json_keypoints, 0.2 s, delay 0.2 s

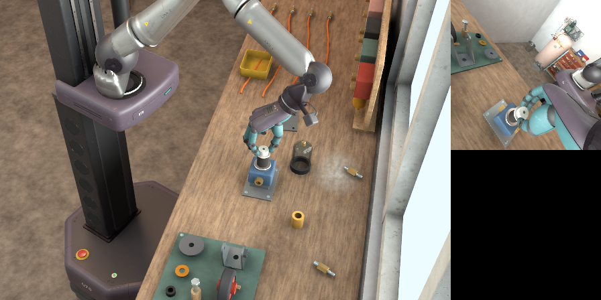R 529 15 128, 0 0 -100, -76 -65 0, 21, tips 15 29 125, 24 65 126, 6 66 126, -10 41 66, -21 39 59. Base. Camera 1037 -911 1179, -39 58 -71, 82 57 1
{"arm": {"points": [528.8, 14.9, 248.5, 545.0, 28.5, 128.6, 513.4, 1.8, 128.4], "thumb": [15.0, 28.9, 124.7], "index": [23.9, 64.9, 125.8], "middle": [5.9, 65.7, 126.4], "ring": [-9.6, 40.7, 66.1], "little": [-21.2, 38.9, 59.5]}, "base": [0.0, 0.0, 0.000]}

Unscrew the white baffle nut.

{"arm": {"points": [528.9, 15.0, 248.5, 526.7, 27.3, 128.5, 530.7, 3.8, 128.4], "thumb": [18.9, 62.1, 110.0], "index": [20.7, 44.8, 118.3], "middle": [4.9, 47.9, 116.9], "ring": [-9.6, 40.7, 63.1], "little": [-20.2, 38.9, 56.4]}, "base": [0.1, 0.1, 0.000]}
